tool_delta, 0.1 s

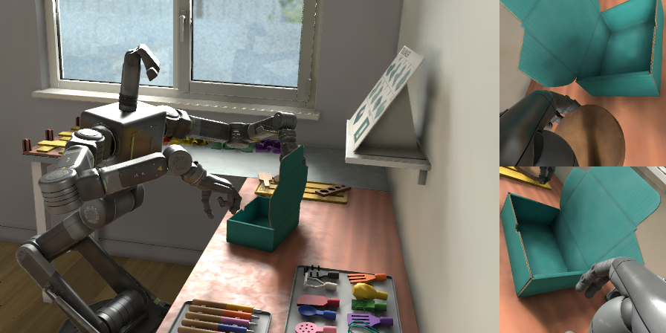R -56 594 1420, 16 98 7, 92 -17 36, 50, tips 15 14 124, 24 79 125, 6 79 125, -10 40 66, -22 39 60. L 165 624 1809, 0 100 -2, -28 2 96, 96, tips 15 14 122, 21 -106 124, 4 -106 125, -13 -102 122, -28 -97 106. Base. Camera 731, 1 30 95, 100 -4 0

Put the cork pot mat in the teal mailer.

R500500500500500500499t500500500i500501500m501500500r500500501l500500500 L538452501500500513495t500468505i500518504m500511501r500503501l500500500 B500500500
